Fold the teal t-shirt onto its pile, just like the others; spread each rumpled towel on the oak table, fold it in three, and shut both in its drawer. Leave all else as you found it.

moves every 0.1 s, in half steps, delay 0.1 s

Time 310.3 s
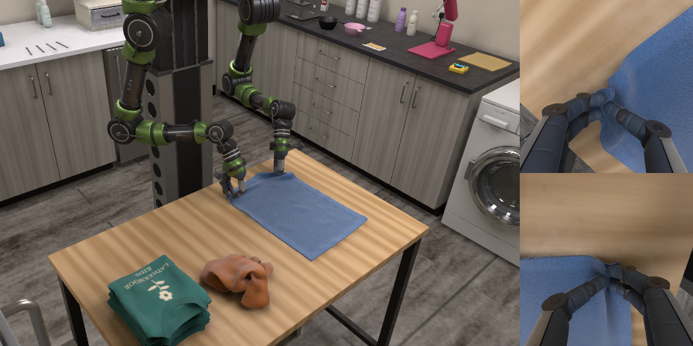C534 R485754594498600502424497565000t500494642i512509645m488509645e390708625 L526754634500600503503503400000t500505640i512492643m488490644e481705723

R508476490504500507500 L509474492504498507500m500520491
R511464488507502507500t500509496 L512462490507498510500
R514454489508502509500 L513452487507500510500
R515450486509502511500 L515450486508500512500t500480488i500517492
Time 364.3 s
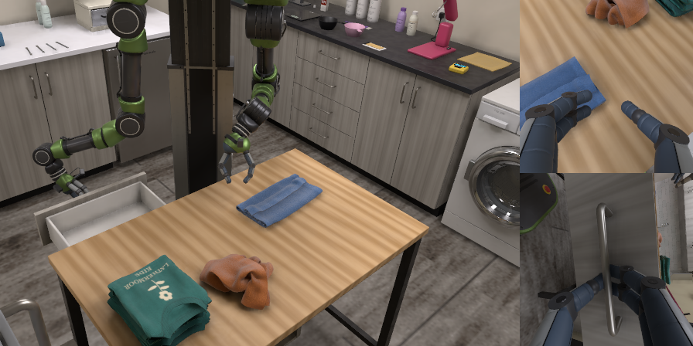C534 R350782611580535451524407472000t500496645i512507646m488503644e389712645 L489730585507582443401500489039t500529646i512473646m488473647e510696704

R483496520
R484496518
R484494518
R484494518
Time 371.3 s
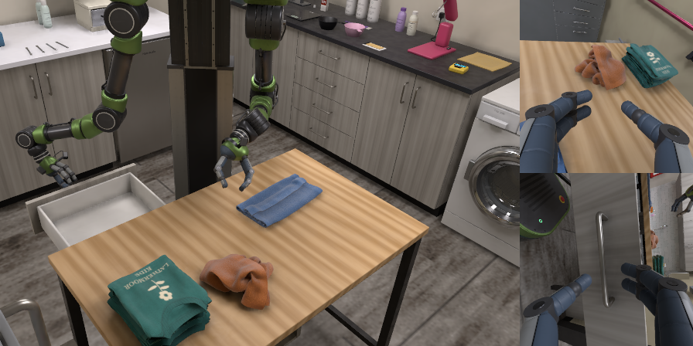C534 R329775630580537453526408472039t500472645i512528647m488527647e370709647 L487715556504554416405475479039t500529646i512473646m488473647e508704690

R485428501502490526500 L505466459479488525500
R485416499503490530500 L507464460481488527500
R490406497504490533500 L508464463480486529500
R496402494503490535500 L511466466482486530500
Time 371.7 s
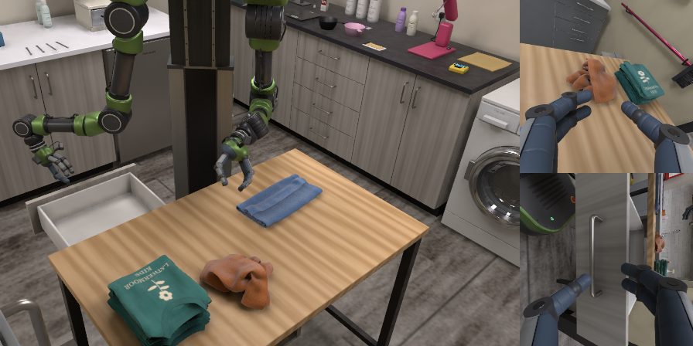C534 R326766630577548457539412472039t500472645i512528647m488527647e376710646 L487709549503545411411461477039t500529646i512473646m488473647e508705687

R500404494502488532500 L514468469484486530500
R503412490501488530500 L518470472486484531500
R504424489502488526500 L518472477487484532500
R501444484501488521500 L519474481487484532500
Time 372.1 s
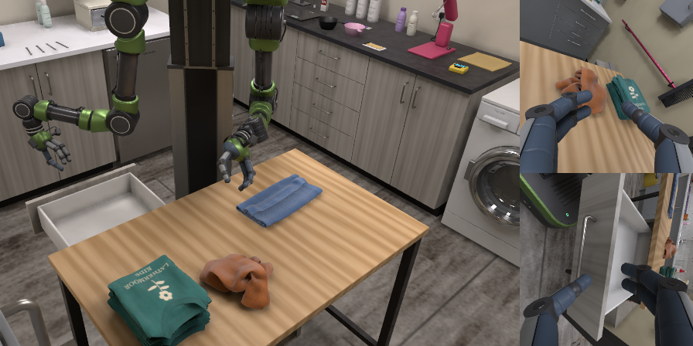C534 R325751629569562462556422473039t500472645i512528647m488527647e383712646 L489704543503538407421445475039t500529646i512473646m488473647e508706684

R497460476500488519500 L518476483488486530500
R488474465500486519500 L520482485490486530500
R480484451499482523500 L521484488491488533500
R473488434498478527500 L522488490495486534500
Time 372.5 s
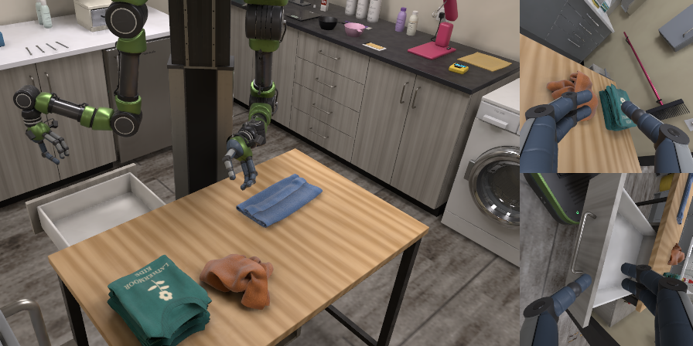C534 R325744626563570468567429477039t500472645i512528647m488527647e385712645 L492700540505532405433431473039t500529646i512473646m488473647e508707682

R470490419494474532500 L524492491497486535500
R470490404493470535500 L524500491499486535500
R475488391490468537500 L526506492501486534500
R482484381488466536500 L527512494506486533500
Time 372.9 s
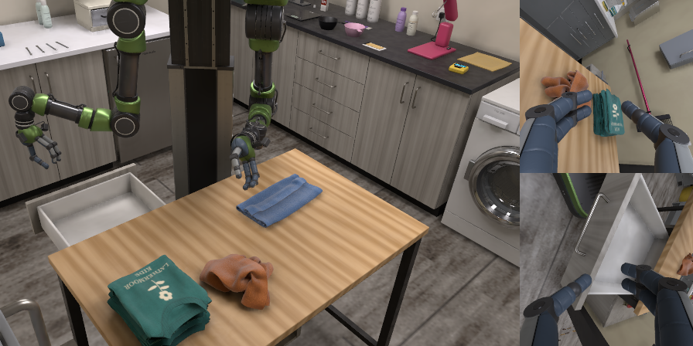C534 R320743615555579474580441488039t500472645i512528647m488527647e384712643 L495698538506531405450419470039t500529646i512473646m488473647e508707682

R492482375487464534500 L527516494509484530500
R506482373488464530500 L527518494512484529500
R520482376487464525500 L525520495512484527500
R534484383489464520500 L523522495515484526500
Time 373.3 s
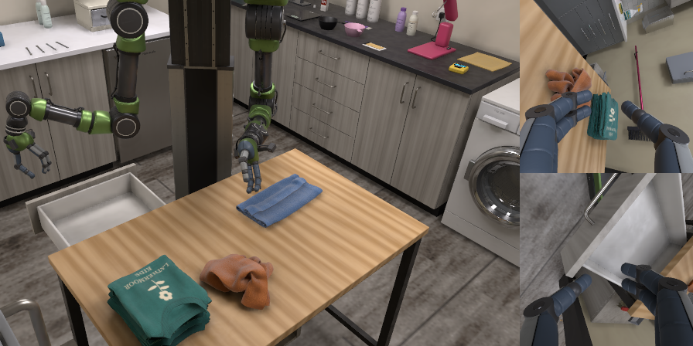C534 R318741595544587480590457508039t500472645i512528647m488527647e384712641 L499701537508536407467413464039t500529646i512473646m488473647e507707681

R547486395491466514500 L523524495516486522500
R558488407494466511500 L520524496518486523500
R563490417498466508500 L518524495520488521500
R567490425498466506500 L514526496523488520500
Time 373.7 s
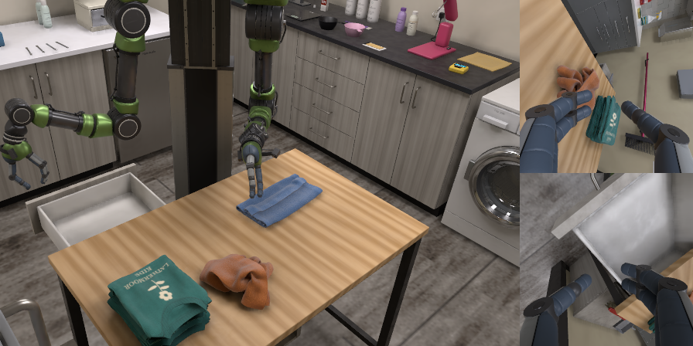C534 R323739578539591484590466527039t500472645i512528647m488527647e384711638 L503705536510544411482413454039t500529646i512473646m488473647e507708679

R569490430501468504500 L509526497523490518500
R572490433501468504500 L505526497523490518500
R574490436500466506500 L502526501524492516500
R577490439500466506500 L499526502526492517500
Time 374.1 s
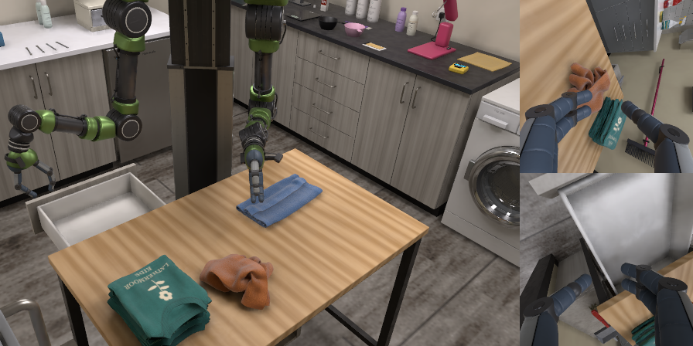C534 R334737566538592491585469543039t500472645i512528647m488527647e385711635 L505709535510556418495418443039t500529646i512473646m488473647e507709676

R581490440500466506500 L497526501527494515500
R584488443500466506500 L497526503527494515500
R585488446500464506500 L496526505527494513500
R588488449500464506500 L496524507527492513500
